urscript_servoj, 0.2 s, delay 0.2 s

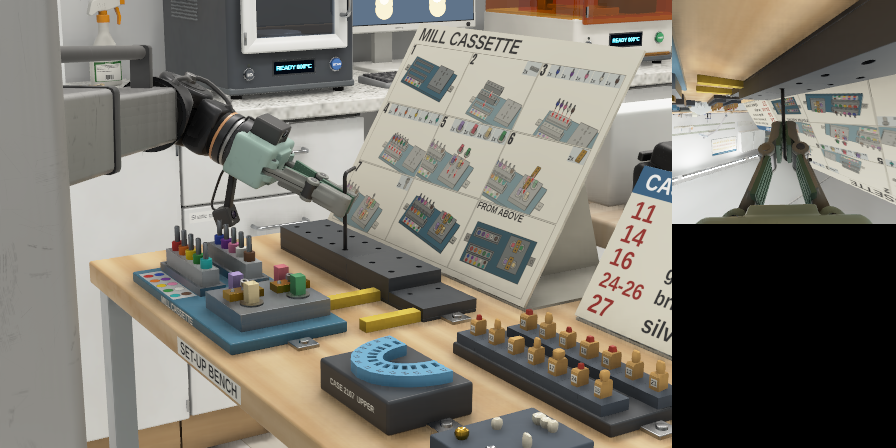R joints 38 84 195 195 -64 -99 -80, 554 -657 87, -70 -58 -42, 64 -77 0, 4. Torso joints 625. Camera -529 -24 390, 84 -49 -25, -50 -86 -1
servoj([0.6699, 1.4745, 0.195, 0.195, -1.1107, -1.7202, -1.3909])
rq_move(246)
set_torso([0.625])

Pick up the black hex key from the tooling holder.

servoj([0.6704, 1.4622, 0.196, 0.195, -1.1053, -1.7142, -1.3800])
rq_move(255)
